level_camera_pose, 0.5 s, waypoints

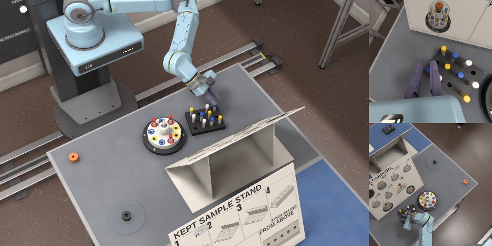R 146 1361 1041, 70 60 -40, -50 0 -87, 16. Camera 1445, 2 82 57, 100 -3 0
R537840510570560460450500413016

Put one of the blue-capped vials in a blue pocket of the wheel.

R537846511
